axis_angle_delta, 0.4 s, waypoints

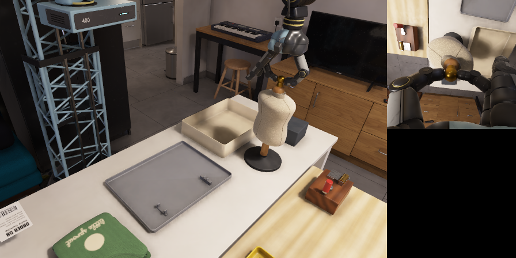R 934 138 343, 1 0 -100, -99 13 -1, 22, tips 0 -25 157, 30 102 174, 0 20 160, -30 98 175. Camera 1141 -762 717, -43 71 -55, 84 54 4

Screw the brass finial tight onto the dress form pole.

position: 0.0 -0.4 -0.3; rotation: -0.03 0.04 -1.00 4.2; gripper: 0.7; thumb: 0.0 0.7 -0.2; index: 0.0 0.7 -0.5; middle: 0.0 -1.1 -0.4; ring: 0.0 0.0 0.0
